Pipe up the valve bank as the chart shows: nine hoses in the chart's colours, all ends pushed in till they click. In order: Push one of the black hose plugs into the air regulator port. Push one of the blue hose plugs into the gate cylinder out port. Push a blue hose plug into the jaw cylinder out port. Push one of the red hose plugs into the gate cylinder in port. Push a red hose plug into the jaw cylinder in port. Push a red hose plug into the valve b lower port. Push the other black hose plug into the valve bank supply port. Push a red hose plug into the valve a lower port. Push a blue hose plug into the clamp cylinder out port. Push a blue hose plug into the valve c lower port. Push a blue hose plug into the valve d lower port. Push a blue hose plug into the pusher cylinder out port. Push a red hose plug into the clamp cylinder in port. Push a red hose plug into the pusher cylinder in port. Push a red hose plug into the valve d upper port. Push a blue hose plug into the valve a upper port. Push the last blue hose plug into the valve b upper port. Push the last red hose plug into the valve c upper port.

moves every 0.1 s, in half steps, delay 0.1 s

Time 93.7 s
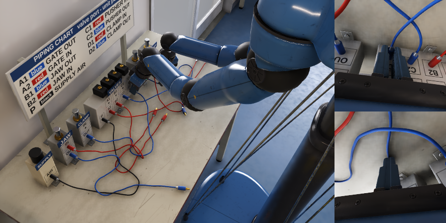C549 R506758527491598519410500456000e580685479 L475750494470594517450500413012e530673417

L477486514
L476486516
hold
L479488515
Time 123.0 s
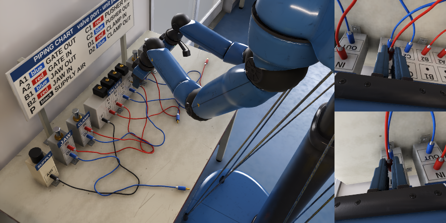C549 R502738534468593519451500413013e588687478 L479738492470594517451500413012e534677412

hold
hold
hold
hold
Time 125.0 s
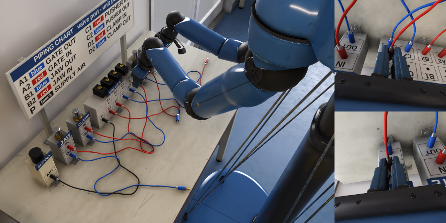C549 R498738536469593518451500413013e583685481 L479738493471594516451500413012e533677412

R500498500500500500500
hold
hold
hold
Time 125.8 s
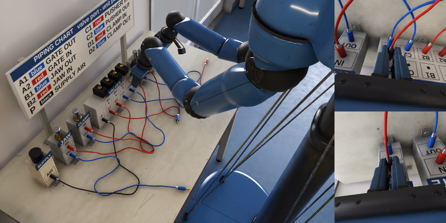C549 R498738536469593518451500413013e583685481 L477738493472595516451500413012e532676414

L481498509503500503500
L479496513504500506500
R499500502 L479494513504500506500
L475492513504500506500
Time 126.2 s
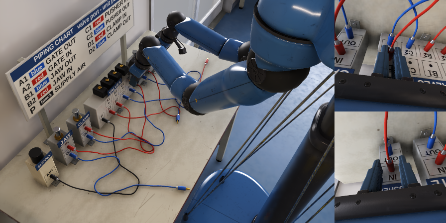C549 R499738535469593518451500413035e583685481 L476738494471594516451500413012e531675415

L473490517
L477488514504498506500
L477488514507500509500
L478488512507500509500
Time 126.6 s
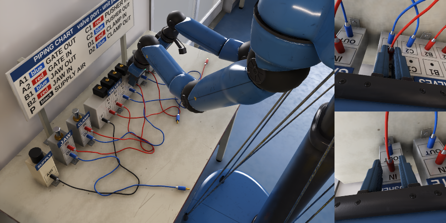C549 R499738536469593518451500413035e583685481 L475738495471594516451500413012e530674416

L488492508505500504500
L497498503502500501500
L497498501
L497500501
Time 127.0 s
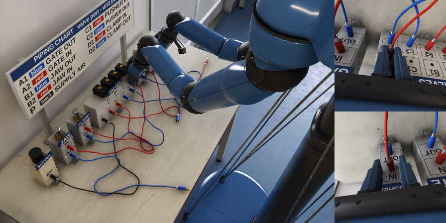C549 R498738536469593518451500413035e583685481 L475738495471594517451500413012e530674416

hold
hold
L497500501500500500522
hold
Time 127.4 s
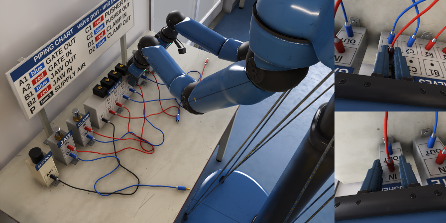C549 R498738536469593518451500413035e583685481 L475738495471594517451500413012e530674415

hold
hold
hold
hold
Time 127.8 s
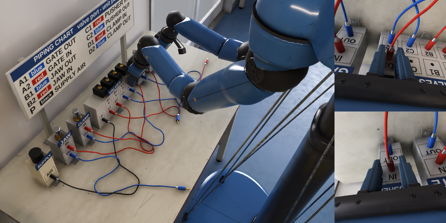C549 R498738536469593518451500413035e583685481 L475738495471594517451500413029e530674415

L500498500
hold
R501496498 L503496499
R506484496501500503500 L511480494
R513468490501498503500 L521462485500502500500
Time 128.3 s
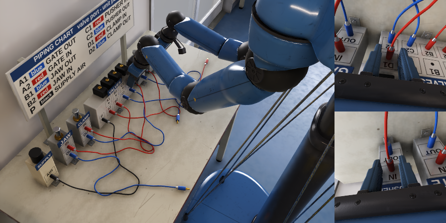C549 R498738536469593518451500413035e583685481 L475738495471594517451500413034e530674415

R524452478501488503500 L534450464498518499500
R532446464500474500500 L543448442498536499500
R533466453501458498500 L545472423499556497500
R524492447501444498500 L539500412497572497500
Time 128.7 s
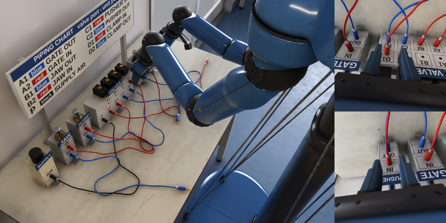C549 R503728531466593515460500408035e588688478 L482728487474594520439500421034e536681406

R518508447498436499500 L535514406494578498500
R515514448498434499500 L535516406494580498500
R517514449501436498500 L537516407494580498500
R519512449501436498500 L537514405494580500500
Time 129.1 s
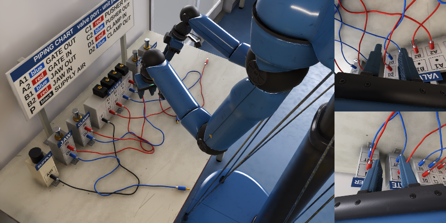C549 R508729519464593498506500400035e593689475 L490729467490595528406500467034e543688387

R520512448498434499500 L538514403494580500500
R522512446498436499500 L536514402494578500500
R521512448501436498500 L534514402496580500500
R521512450501436498500 L534514402495580502500
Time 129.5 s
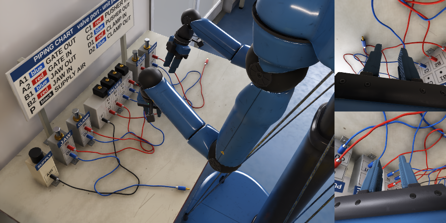C549 R513731508470593481553500415035e595689473 L499732446507597525404500527034e550691376

R521512450500436500500 L535516400495580502500
R523512451500436500500 L535516400495580502500
R523512451501436498500 L533514401494580504500
R523512451501436498500 L531514400495578507500
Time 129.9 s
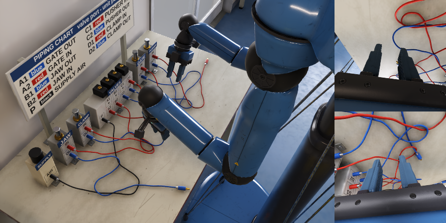C549 R518735495485594469590500456035e594689472 L507735422518598513443500582034e561691366

R524514452500436500500 L531514400497578507500
R524518452500438500500 L531516400498578506500
R524530447502450501500 L529530404498564504500
R525542445502464501500 L528544412497546501500
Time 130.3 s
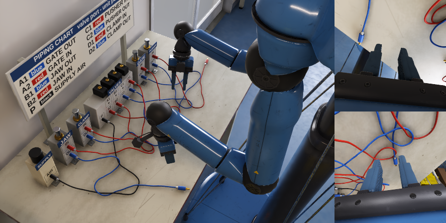C549 R523738486499594466600500498035e594690470 L513738403518598502492499600034e571689360

R520542456500480500500 L521544435498526499500
R512530472 L512536460498510499500
R505516487 L505522483
hold
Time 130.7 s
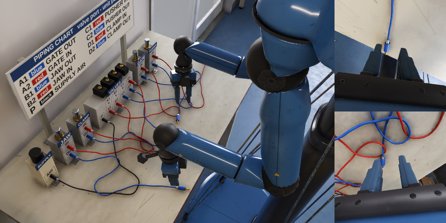C549 R527746476505594467599500515035e599690467 L518746388518598498514499599034e581687359

hold
L501500498
hold
hold
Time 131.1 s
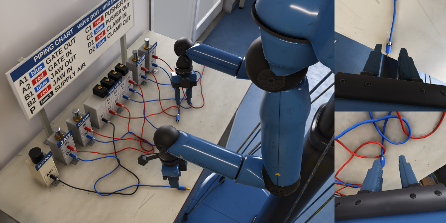C549 R527747476505594467599500515035e599690467 L518747388518598497514500599034e582687359

hold
hold
hold
R493504486500510500490
R486508472500520500500
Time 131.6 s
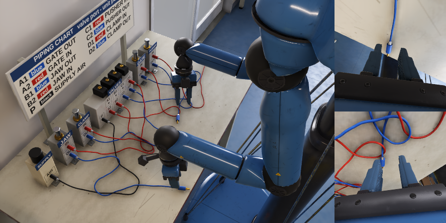C549 R526747475504594466599500512035e599690467 L518747388518598497514500599034e582687359

R483510463500526500500
R481514462500530500500
R485524468500524500500
R490532478500514500500
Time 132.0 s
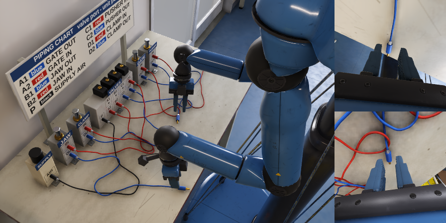C549 R523751467498594467600500492025e601691465 L518747387517598497514500599034e582687359

R494534489499508502500
R498532495
R501522498
R499508502
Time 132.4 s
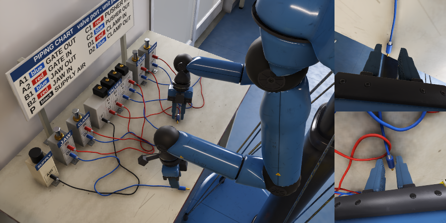C549 R522757465496594466599500489025e601691465 L518747388517598497514500599034e582687359

R500504504
R501506509
L500500500
R501506507501500498483
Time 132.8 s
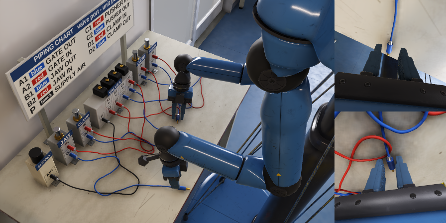C549 R522758466495594466599501489024e601691465 L518747387517598497514500599034e582686359

hold
hold
hold
hold
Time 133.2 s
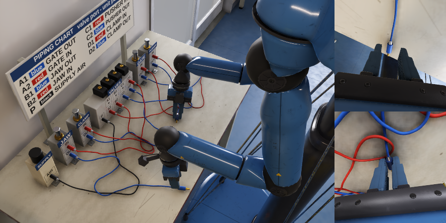C549 R521758466495594466599501489013e600691466 L518747387517598497514500599034e582686359

hold
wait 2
R503504499501500498510
R502502496501500498507
R501502492
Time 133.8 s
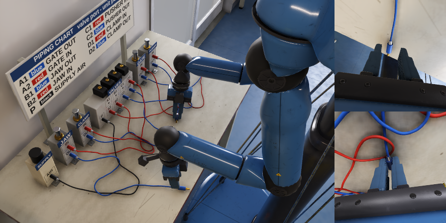C549 R521758466495594467599501489012e600691466 L518747387517598497514500599034e582686359

R501502487
R501504487
R499506491
R501506498
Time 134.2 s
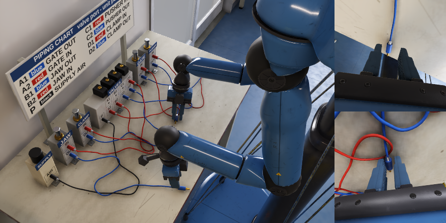C549 R521758464495594467599501489019e601691465 L518747387517598497514500599034e582686359

R503506503
R502506510
R503506514499500497488
R504506512
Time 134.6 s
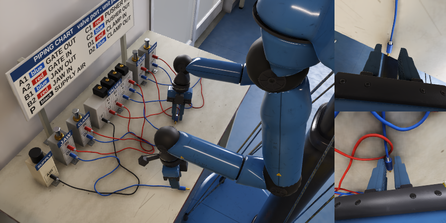C549 R521758465495594467599501489019e600691465 L518747387517598497514500599034e582686359

R503506508
hold
hold
hold
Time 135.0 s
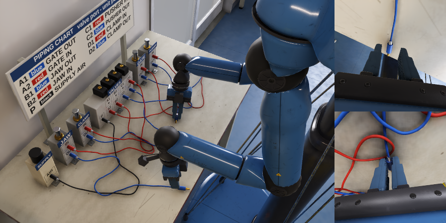C549 R521758466495594466599501489012e600691466 L518747387517598497514500599034e582686359

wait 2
R504500500
R502496494
R500496485
R498498478
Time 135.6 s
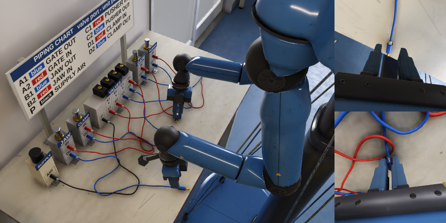C549 R521757466496594466599500489012e600691466 L518747387518598497514500599034e582687359

R498502478
R499502482499500502510
R498502488499500502506
hold
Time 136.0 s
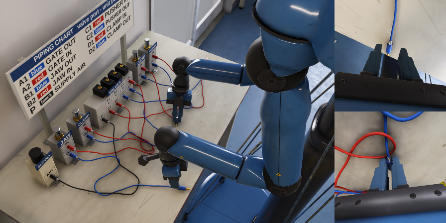C549 R521758461496594466599500489012e601691465 L518747387518598497514500599034e582686359

hold
hold
hold
hold
